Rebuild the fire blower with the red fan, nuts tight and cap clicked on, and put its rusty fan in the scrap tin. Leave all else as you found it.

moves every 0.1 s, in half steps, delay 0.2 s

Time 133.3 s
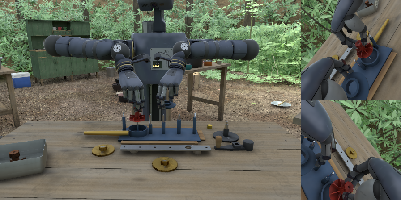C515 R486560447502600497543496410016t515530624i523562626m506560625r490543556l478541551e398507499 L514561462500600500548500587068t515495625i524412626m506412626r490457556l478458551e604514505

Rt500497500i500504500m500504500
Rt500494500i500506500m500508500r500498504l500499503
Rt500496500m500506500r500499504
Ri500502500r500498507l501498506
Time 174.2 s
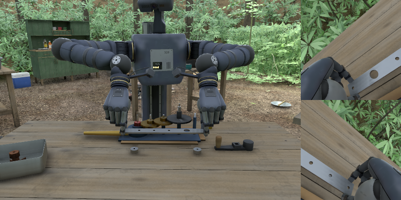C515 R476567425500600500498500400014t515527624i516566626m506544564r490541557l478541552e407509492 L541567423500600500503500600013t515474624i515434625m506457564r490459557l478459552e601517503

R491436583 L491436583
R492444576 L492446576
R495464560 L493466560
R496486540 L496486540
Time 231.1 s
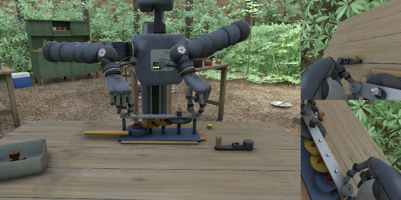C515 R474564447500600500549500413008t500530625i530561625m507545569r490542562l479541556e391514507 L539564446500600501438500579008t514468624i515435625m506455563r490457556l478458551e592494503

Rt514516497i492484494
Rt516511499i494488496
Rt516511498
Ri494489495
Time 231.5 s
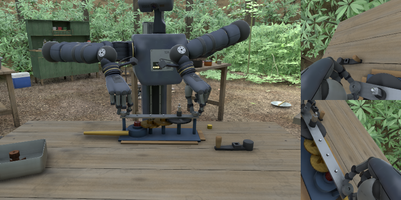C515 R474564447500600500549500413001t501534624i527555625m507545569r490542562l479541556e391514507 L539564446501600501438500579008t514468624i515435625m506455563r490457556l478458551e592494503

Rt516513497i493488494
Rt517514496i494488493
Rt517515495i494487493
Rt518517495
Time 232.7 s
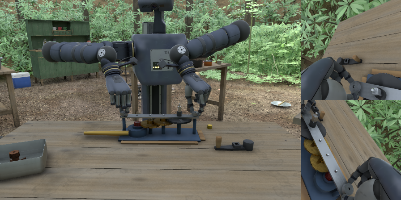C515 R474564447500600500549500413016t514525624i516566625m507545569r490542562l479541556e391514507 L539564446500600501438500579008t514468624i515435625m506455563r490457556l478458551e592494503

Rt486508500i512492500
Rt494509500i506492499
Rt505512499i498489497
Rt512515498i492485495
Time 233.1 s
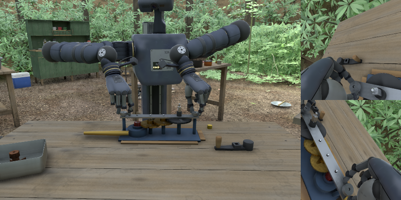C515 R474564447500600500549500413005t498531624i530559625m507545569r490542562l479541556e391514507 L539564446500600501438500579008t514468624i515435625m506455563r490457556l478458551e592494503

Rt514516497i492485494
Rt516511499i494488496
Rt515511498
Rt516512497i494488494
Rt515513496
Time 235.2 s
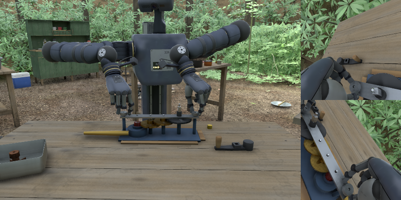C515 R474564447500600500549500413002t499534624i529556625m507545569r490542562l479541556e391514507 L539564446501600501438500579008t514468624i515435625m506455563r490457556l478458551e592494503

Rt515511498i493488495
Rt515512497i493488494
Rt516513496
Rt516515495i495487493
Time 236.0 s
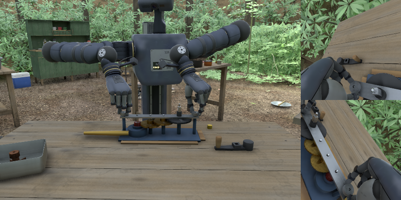C515 R474564447500600500550500413006t503531623i519559625m507545569r490542562l479541556e391514507 L539564446500600501438500579008t514468624i515435625m506455563r490457556l478458551e592494503

Rt512515496i499487495
Rt512505499i498496499
Rt512496500i498506500
Rt511495501i498506500
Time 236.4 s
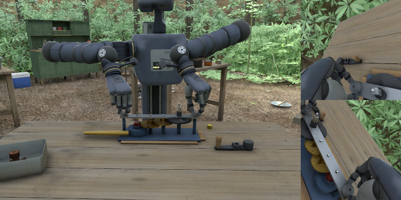C515 R474564447500600500550500413008t504529623i516561625m507545569r490542562l479541556e391514507 L539564446500600501438500579008t515468624i515435625m506455563r490457556l478458551e592494503

Ri499505500
Ri500502500
Rt500499500
hold
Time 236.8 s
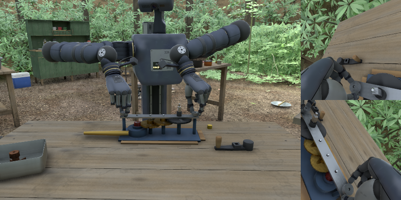C515 R474564447500600500549500413016t515524624i515566625m507545569r490542562l479541556e391514507 L539564446500600501438500579008t515468624i515435625m506455563r490457556l478458551e592494503

Rt500501500i500501500m500500501r500500501
Ri500502500m499499504r500498504l500500502
hold
Rm499499504r500499503 Lt501485496i502515496m500500501r500500501l500500501
Rm500500502l500499501 Lt500500499i500500499m500500502
Lt500505500i500495500m500500503r500501502l500501502
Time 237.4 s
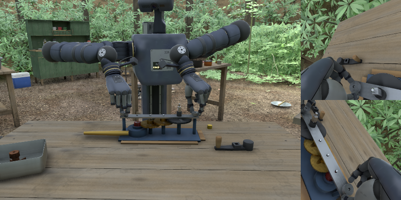C515 R474564447500600500549500413016t515525624i515568625m506544573r490540565l478541558e391514507 L539564446500600501438500579008t514468624i515435625m506455563r490457556l478458551e592494503

Lr500501502
Rl501500501 Lt502503500m500500502r500501502l501501502
L500502500m500500502r500500502
Rl500499501
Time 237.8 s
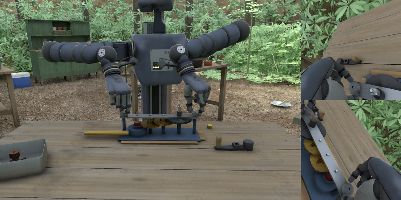C515 R474564447500600500549500413016t515525624i515569625m506543574r490540566l478540558e391514507 L538563446500600500438500579015t514472624i515430625m506455566r490459558l478459553e591494503

Lt501495499i500505499m500500502r500500501l500500501
Lt501487498i502513498r500500501
Lt501480495i503520495r500500501l500500501
Lt497481495i503521495
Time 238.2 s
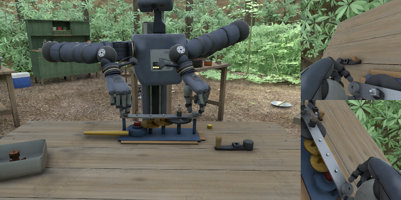C515 R474564447500600500549500413016t515525624i515569625m506543574r490540566l478539560e391514507 L538563446500600500438500579012t516470623i515432625m506455568r490459560l478459554e591494503

Lt496482494i502520494m500500501r500500501
Lt496481494i503521493
Lt497480494i504521493
Lt498479494
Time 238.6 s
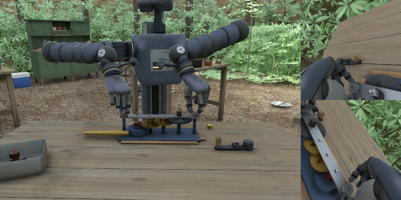C515 R474564447500600500549500413016t515525624i515569625m506543574r490540566l478539560e391514507 L538563446500600500438500578008t515468624i515434625m506456569r490459561l478459555e591494503

Lt498478494i503521493l501500501
Lt498478494i503521493
Lt498477494i502522493
hold
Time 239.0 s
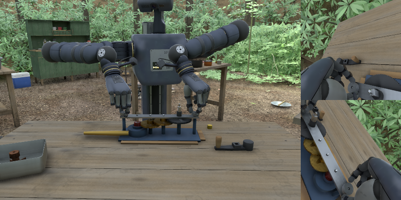C515 R474564447500600500549500413016t515525624i515569625m506543574r490540566l478539560e391514507 L537563446500600500438500578006t513467625i521436626m506455569r490459561l479459556e591494503

Lt490496499i502503500
Lt489499499i503497501
Lt489501499i505494501
Lt497502499i502494500
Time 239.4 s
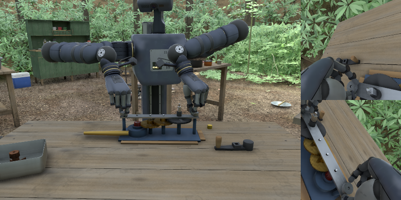C515 R473564447500600500549500413016t515525624i515569625m506543574r490540566l478539560e391514507 L537563446500600500438500579001t506465625i527443625m506455569r490459562l479459556e591494503

Lt505506499i496493499
Lt512508500i489493500
Lt515507500i486494500
Lt511501500i490499500
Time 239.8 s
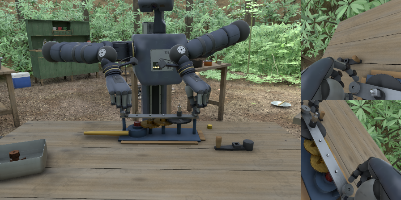C515 R474564447500600500549500413016t515525624i515569625m506543574r490540566l478539560e391514507 L538564446500600501438500578008t503468624i527434625m506455569r490459562l479459556e591494503

Lt505492498i496509499
Lt502483495i501518496
Lt501480494i503521494
Lt497482495
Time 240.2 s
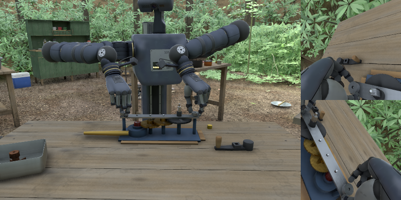C515 R474564447500600500549500413016t515525624i515569625m506543574r490540566l478539560e391514507 L538564446500600501438500578010t516469623i515434625m506456569r490459562l479459556e591494503

Lt497481494i504520493m500500501
hold
Lt498480494i505521493
Lt497479494
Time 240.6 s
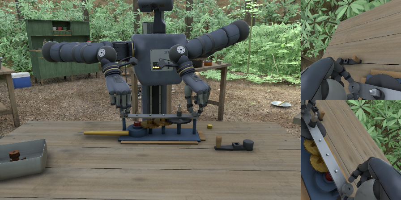C515 R474564447500600500549500413016t515525624i515569625m506543574r490540566l478539560e391514507 L538564446500600500438500578008t514468624i516434625m506456570r490459562l479459556e591494503

Lt497478494i503522493
Lt499477494
Li500523492
Lt502478494i498520493
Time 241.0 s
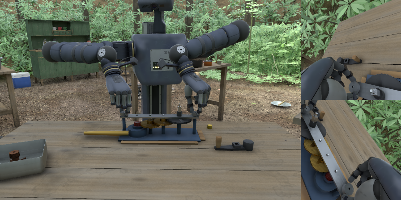C515 R474564447500600500549500413016t515525624i515569625m506543574r490540566l478539560e391514507 L538563446500600500438500578006t511467625i523436626m506456570r490459562l479459556e591494503

Lt491497499i504501500
Lt489500499i505496501
Lt491502499i505493501
Lt500504499i499493500
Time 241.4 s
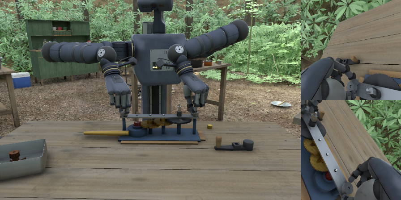C515 R473564447500600500549500413016t515525624i515569625m506543574r490540566l478539560e391514507 L537563446500600500438500579000t505465625i527443624m506456570r490459562l479459556e591494503

Lt509507500i491492500
Lt514507500i486493500
Lt513504500i488497500
Lt508496499i494505499
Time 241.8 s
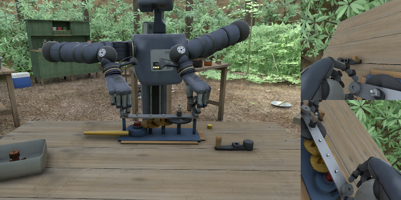C515 R474564447500600500549500413016t515525624i515569625m506543574r490540566l478539560e391514507 L538564446500600500438500578010t506469624i524433625m506456570r490459562l479459556e591494503

Lt504486496i500514497
Lt502480494i503520495
Lt497482494i503520494
Lt497482494
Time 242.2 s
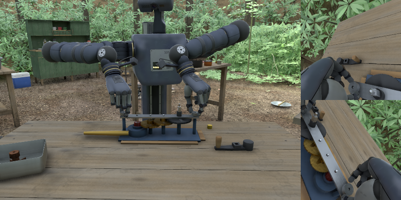C515 R474564447500600500549500413016t515525624i515569625m506543574r490540566l478539560e391514507 L538564446500600501438500578008t516468623i516435625m506456570r490459562l479459556e591494503

Lt497481494i503520493
Lt498480494i504520493
Lt498479494
Lt498478494i504521493
Lt498478494
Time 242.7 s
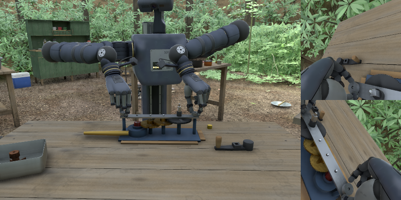C515 R474564447500600500549500413016t515525624i515569625m506543574r490540566l478539560e391514507 L538563446500600500438500578007t514467624i517435625m506456570r490459562l479459556e591494503

Lt498477494i502522493
Lt499477494i501523493
Lt490496499i505504500
Lt489499498i505499500
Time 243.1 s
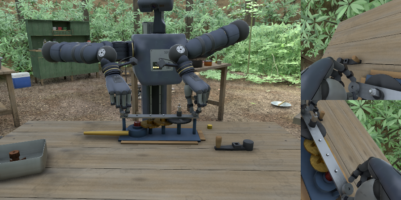C515 R474564447500600500549500413016t515525624i515569625m506543574r490540566l478539560e391514507 L537563446500600500438500578004t511465625i524439625m506456570r490459562l479459556e591494503

Lt489501499i504494501
Lt497502499i501494500
Lt506506500i494493500
Lt513508500i488492500
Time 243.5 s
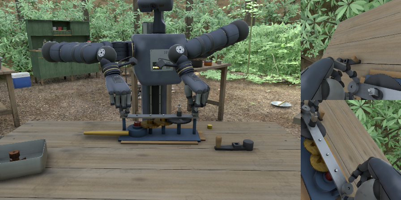C515 R474564447500600500549500413016t515525624i515569625m506543574r490540566l478539560e391514507 L538564446500600501438500578003t499465624i530439625m506456570r490459562l479459556e591494503

Lt514506500i486494500
Lt510500499i491501500
Lt505490497i498511498
Lt502482495i502519496
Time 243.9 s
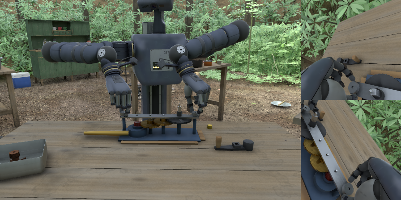C515 R474564447500600500549500413016t515525624i515569625m506543574r490540566l478539560e391514507 L538564446500600501438500578014t513472624i516430625m506456570r490459562l479459556e591494503

Lt501480494i503520494
Lt497482495i503520494
Lt497482494
Lt498481494i504520493
Lt498480494
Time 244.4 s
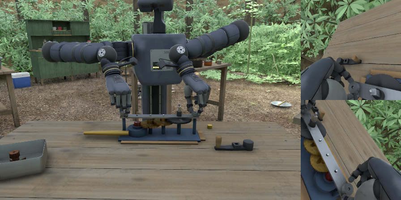C515 R474564447500600500549500413016t515525624i515569625m506543574r490540566l478539560e391514507 L538564446500600500438500578008t514468624i515435625m506456570r490459562l479459556e591494503

Lt498479494i504521493
Lt498478494i504521493
Lt498477494i503522493
Lt499477494
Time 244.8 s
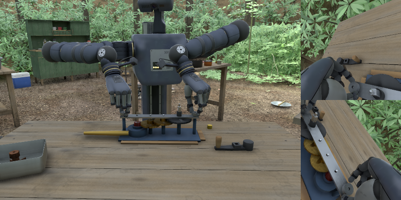C515 R474564447500600500549500413016t515525624i515569625m506543574r490540566l478539560e391514507 L538563446500600500438500578007t513467625i520435626m506456570r490459562l479459556e591494503

Li498520493
Lt500488497i500511496
Lt492496498i503503499
Lt488501499i505495501
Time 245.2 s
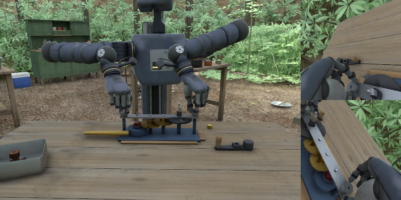C515 R474564447500600500549500413016t515525624i515569625m506543574r490540566l478539560e391514507 L537563446500600500438499579000t510464625i527444624m506456570r490459562l479459556e591494503

Lt490502499i502492501
Lt500505499i496491501
Lt510507499i490492500
Lt513507500i487494500
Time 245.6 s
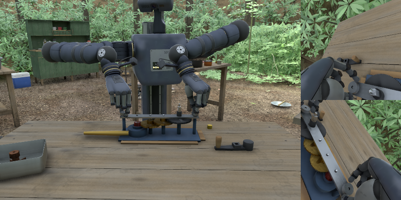C515 R474564447500600500549500413016t515525624i515569625m506543574r490540566l478539560e391514507 L538564446500600501438500578006t500467624i528436625m506456570r490459562l479459556e591494503

Lt499499500i501501500
Lt502501501i498501501m500501502r500500502l500500501
Lt505503500i495500500m500501504r500502504l500500502
Lt508504500
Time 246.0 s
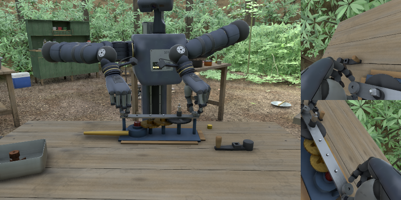C515 R474564447500600500549500413016t515525624i515569625m506543574r490540566l478539560e391514507 L538564446500600501438500578012t507471624i522432626m506456571r490459562l479459556e591494503

R498490501t500495500i500505500 L500490500t504508500i496494500r500500502
R500474500 L500474500i499495500l500501501
R491454499 L510466492500504500500
R475438497e489480517 L526472479500514500500
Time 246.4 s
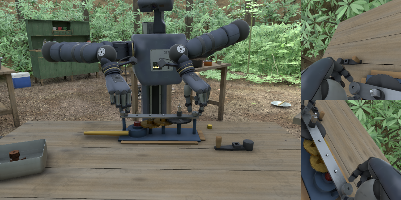C515 R474562447500600500549500413022t515521624i515572625m506544574r490540566l478539560e391513507 L538561446500600500438500578021t515478625i515427626m506457574r490460566l479460558e591493503

R457432493e481480529 L540492465500524500500l500501501
R445434491 L550516456500532500500
R445446491 L553534452500534500500
R456460491 L554540452500534500500
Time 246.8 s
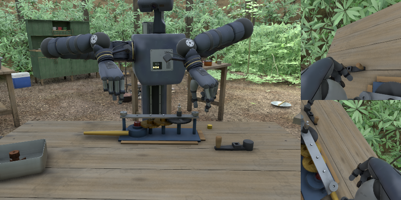C515 R466548446500600500549500413023t515520624i515574625m506544574r490540566l478539560e387510512 L546559439500600501451500587023t515480625i515427625m506457574r490459566l478461559e599494506

R473476495 L556542451498534501500
L558544450499534503500
L556542451499534503500
L553540452500532500500
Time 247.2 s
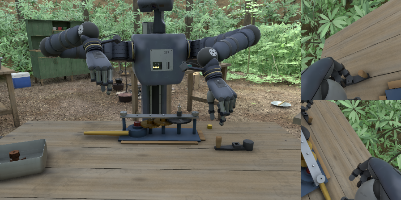C515 R459542445500600500549500413023t515520624i515574625m506544574r490540566l478539560e385509515 L558568429500600501475499597024t515480625i515427625m506457574r490459566l478461560e607501509

L543534460500528500500
L530524472498520501500
L518512485498512501500
L509504495
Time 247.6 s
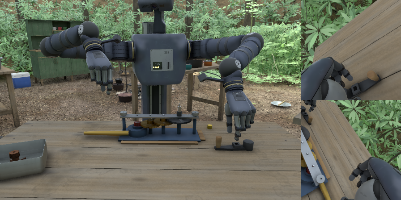C515 R459542444500600500549500413023t515520624i515574625m506544574r490540566l478539560e385509515 L567575421500600501495499600024t515480625i515427625m506457574r490459566l478461560e611508509

hold
L500500500
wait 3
L500502500
hold
hold
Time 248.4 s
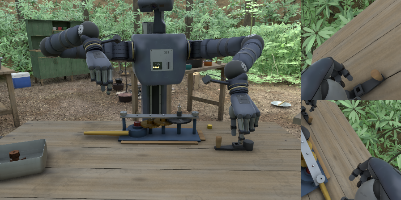C515 R459542444500600500549500413023t515520624i515574625m506544574r490540566l478539560e385509515 L568576420500600501497499600024t515480625i515427625m506457574r490459566l478461560e611509510

hold
L500508500500502500500
L500518500
L500522500
